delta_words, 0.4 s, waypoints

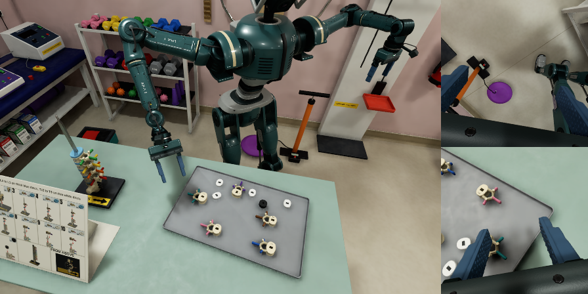R -149 676 535, 31 70 -64, -90 0 -44, 61. L 732 527 1015, 0 100 -1, -87 0 -49, 110. Base. Camera 840, 2 70 71, 100 -2 0

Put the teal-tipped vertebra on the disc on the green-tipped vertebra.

R right 56 down 45 away 4 ccw 26 L right 0 tipaway 1 B500500500
